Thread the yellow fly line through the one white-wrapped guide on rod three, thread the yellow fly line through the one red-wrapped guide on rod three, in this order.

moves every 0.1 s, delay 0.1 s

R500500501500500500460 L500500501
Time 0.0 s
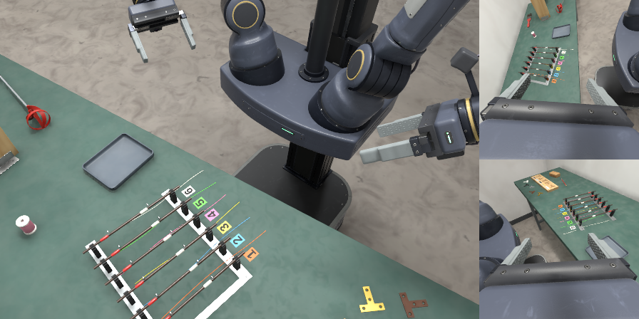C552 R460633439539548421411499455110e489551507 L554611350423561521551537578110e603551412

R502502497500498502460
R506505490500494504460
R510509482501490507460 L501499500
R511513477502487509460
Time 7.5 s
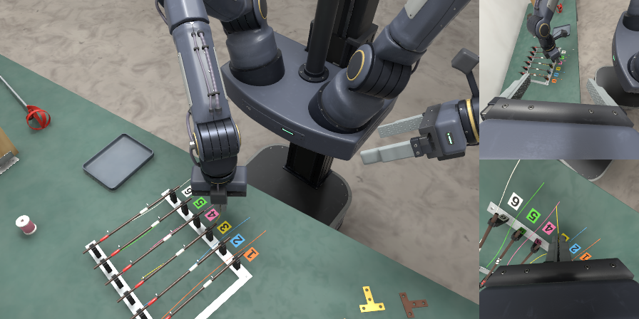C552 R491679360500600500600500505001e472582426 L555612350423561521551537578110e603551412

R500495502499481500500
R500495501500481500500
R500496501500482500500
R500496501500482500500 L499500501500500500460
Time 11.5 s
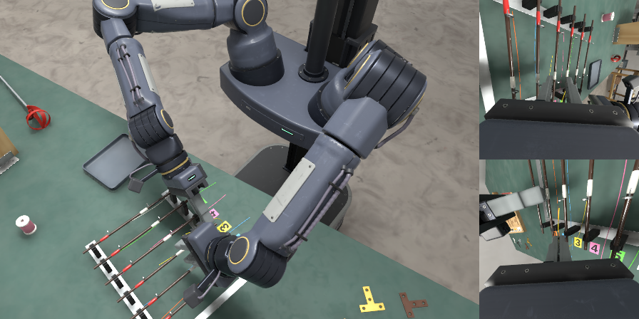C552 R485674348547572449451569553001e430614449 L473672331441571538451431554024e553587356

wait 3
R502500500 L501498501
hold
hold
R500499501
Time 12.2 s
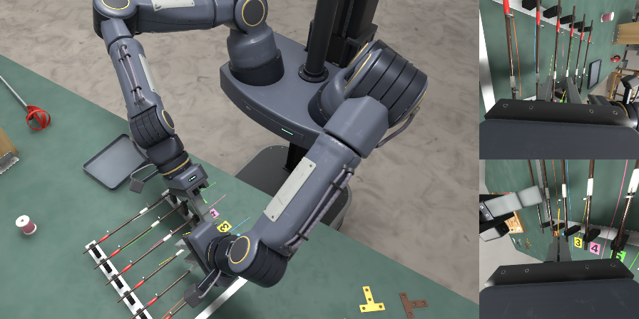C552 R486674347547572449451569553001e430614449 L473672331441571538451431554024e554586356

hold
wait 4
R501500501501498499500
R501501500503495498500
R500502500504492496500
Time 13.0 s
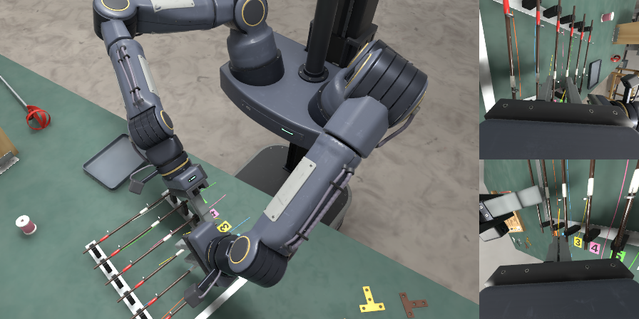C552 R486674347550572452451569553001e430616448 L473672331441571538451431554024e554586356

R501503500505490495500
R500503500505491495500
R501502500505492496500
R501501501504493497500
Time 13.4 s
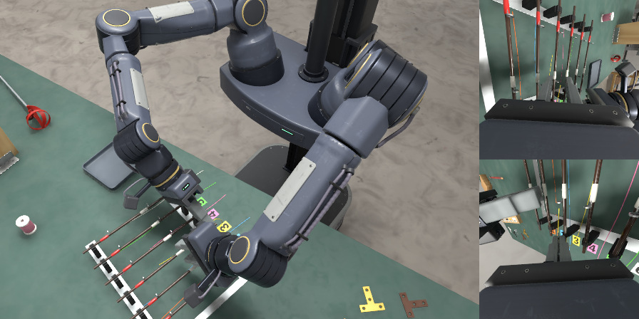C552 R486676347560572465449569551001e432624443 L473672331441571538451431554024e554586356

R501500501502495498500
R501500501501498499500
hold
hold
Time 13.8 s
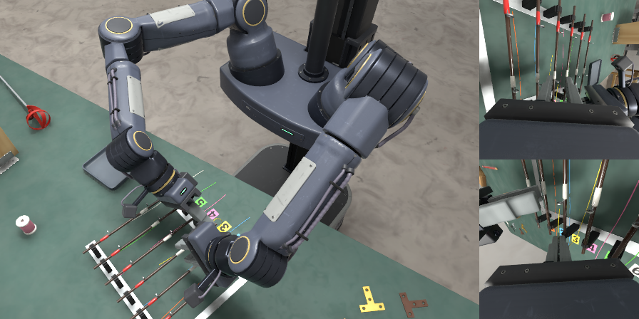C552 R486676347563571469448568551001e433626442 L473672331441571538451431554024e554586356

hold
hold
R500499501
R499499501
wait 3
R500500499 L499501502500500500485
R499501498 L498503503
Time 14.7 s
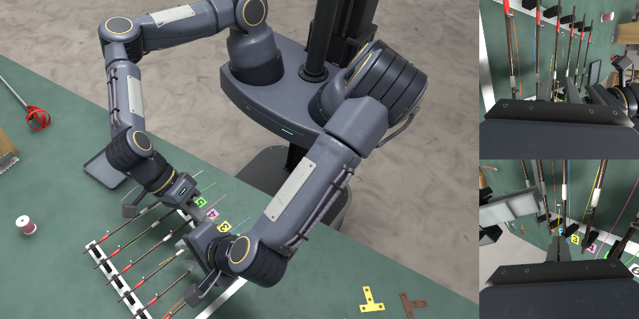C552 R485676347563571469448568551001e433626442 L473672331441571538451431554024e554586356

R498500498 L497504504
R498499498 L497504504
R498499498 L498504504
R497500498 L499503503
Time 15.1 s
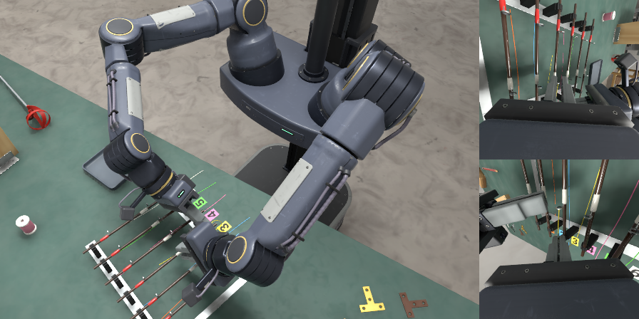C552 R485676346563571469448568551001e433626441 L472674332441571538451431554008e553587355

R498499499
R500499500 L500499501
hold
hold
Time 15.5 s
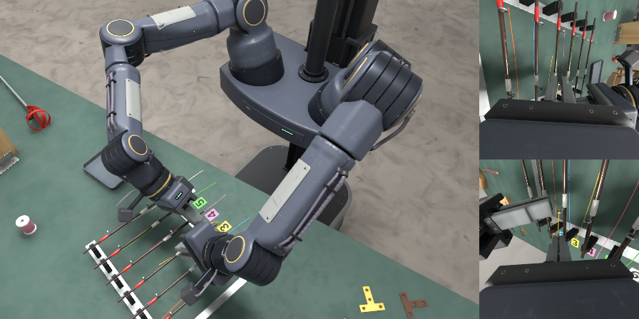C552 R484676345563571469448568551001e434626440 L472674332441571538451431554008e552588355

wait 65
R496500499
R492500497500499501500
R491500495
R492499494499499500500
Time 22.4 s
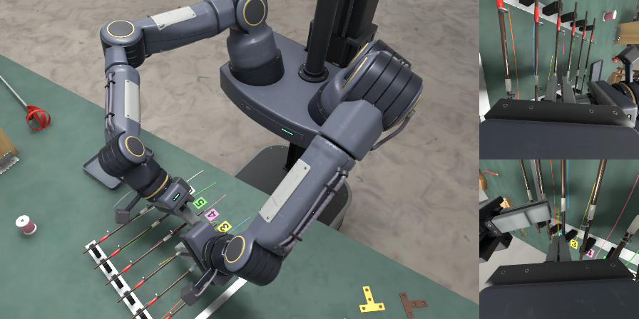C552 R481677344563572469447568550001e434627439 L472674332441571538451431554008e552588355

R491499494499499500500 L499501502
R491499494 L497503503
R491499493499499501500 L496504503
R492499494 L496504503499499500500
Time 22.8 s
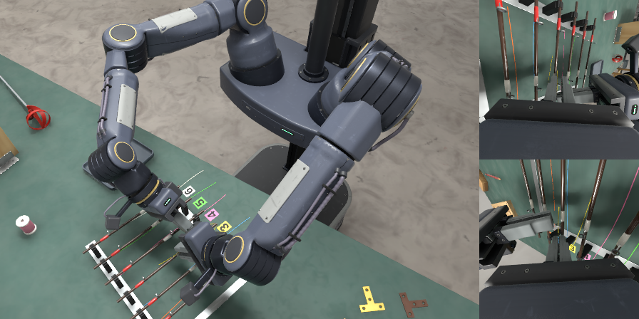C552 R478677341563571470446568549001e436628436 L471675333441571538451431554008e551588355

R494499495500499500500 L497504503
R496499497 L498502503
R498499499
hold
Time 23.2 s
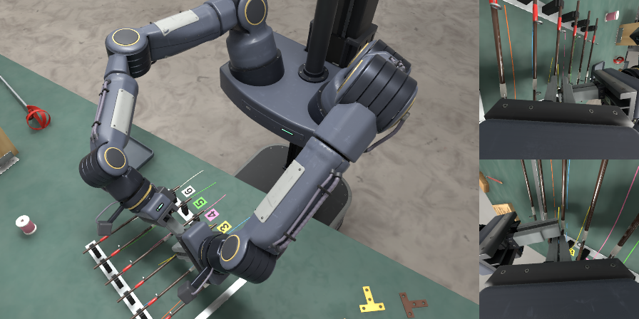C552 R475677338563571470445568548001e438629434 L469677334441572537451432554008e551589355

L500499501500500500497
hold
hold
L501499501
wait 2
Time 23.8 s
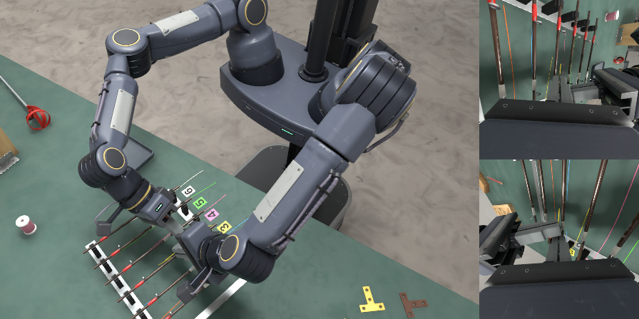C552 R475676338563572470445568548001e438629434 L469677334441572537451432554001e551589355

hold
hold
hold
hold
R500499501500500500514
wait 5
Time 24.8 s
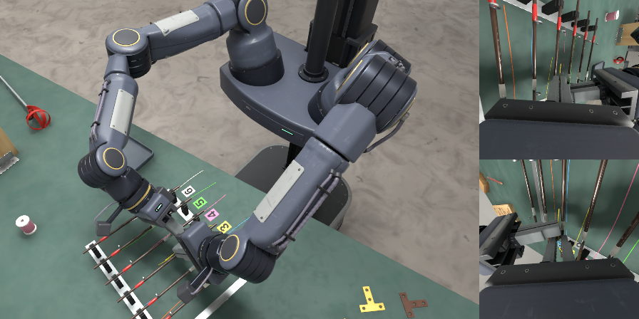C552 R475676338563572470445568548015e438629434 L469677334441572537451432554001e551589355

R498496502
R493490504e498501504
R486486504499501501500e496498507 L499499500
R481486502497504502500 L498499498
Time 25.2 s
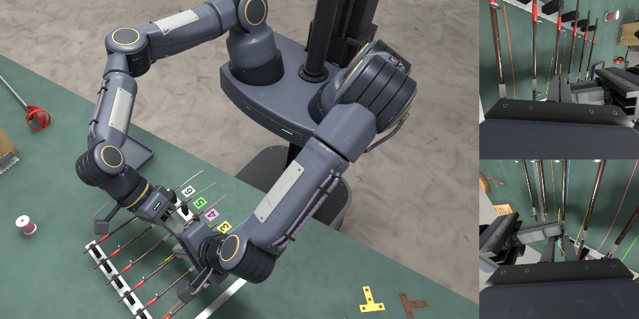C552 R473674339563572470445568548015e437628436 L469677334441572537451432554001e551589355

R479488496495508504500 L496499496
R480495489494512506500 L494500495
R481499484493514507500 L492499494
R481501482492514507500 L493500493
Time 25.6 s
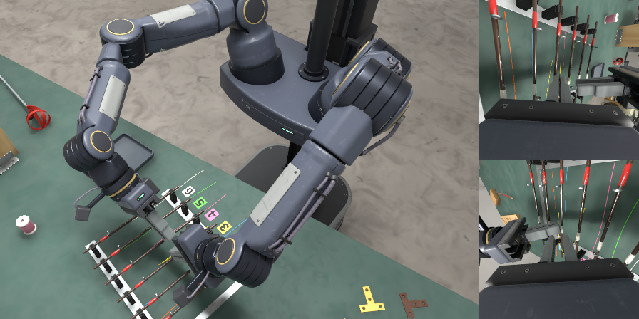C552 R464671336553573457447568551015e434624440 L467677331441572537451432554001e548591355

R481500482492513507500 L493500493
R480501482493513506500 L493499493
R481501481495509504500 L493499494
R482502480497504502500 L494499495
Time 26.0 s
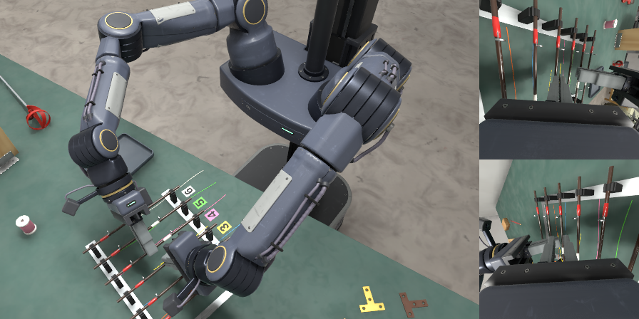C552 R455671328537572441451569553015e434623440 L464677328441572537451432554001e546594354

R485502482 L494499495
R489502487 L496499497
R493501493 L498499499
R498500498
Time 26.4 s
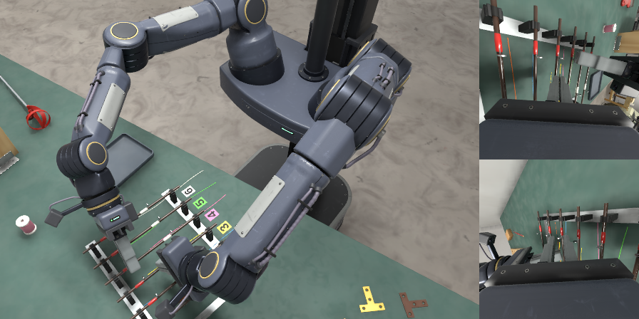C552 R449673321535571439451569553015e438626434 L461677326441572537451432554001e544597354

hold
hold
hold
R501500500500500500497 L499499499500501500500
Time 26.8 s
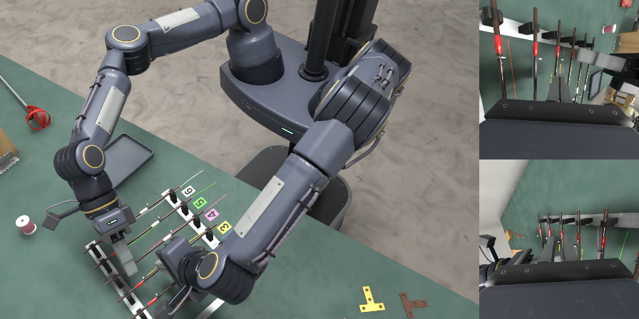C552 R449673320535571439451569553015e438626434 L461677326441572537451432554001e544597354

R502501499 L498499498
R504503497 L497499497
R504503497500501501500 L497499498
R504502498500501501497 L497499498
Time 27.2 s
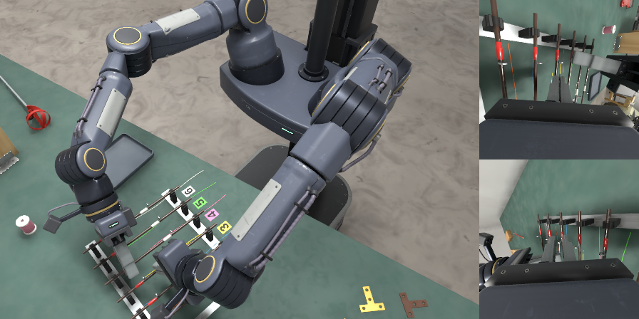C552 R450674319534571439451569553012e439627433 L460677325441572538451432554001e543599353

R503501499 L497499498
hold
hold
hold
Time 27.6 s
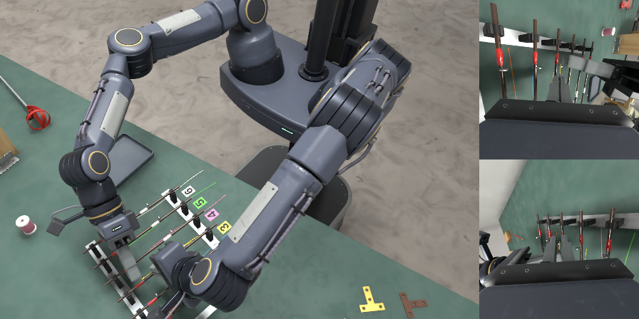C552 R450675318534571439451569554009e440627432 L459677324441572538451432554001e542600353

hold
R501500499 L498499499
R502502498 L496499497
R503504497 L495499496
R503505497 L495499497
R503504498 L496499498
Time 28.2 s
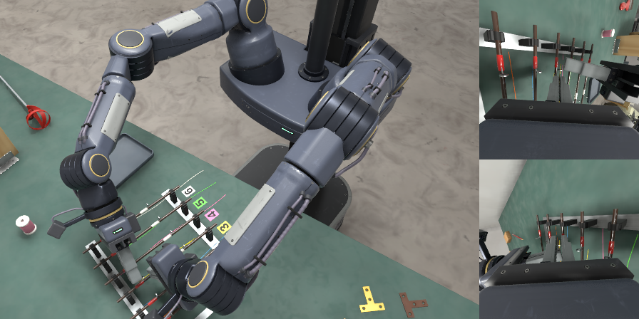C552 R451676317534571439451569553009e441628430 L457677322441572538451432554001e540603353

R502502499 L498498498
R501500500500500499500
hold
L500500501
